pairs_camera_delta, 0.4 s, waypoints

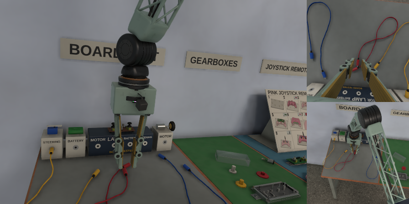R -83 182 686, -11 96 25, -95 -3 -31, 30. Base. Camera 416, 11 -96 -25

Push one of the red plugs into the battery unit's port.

position x=-4 y=+33 z=+7 rotation rx=+0.1 ry=-0.5 rz=-0.1 grip=-9 | base forward=+0 left=+0 turn_left=+0.0
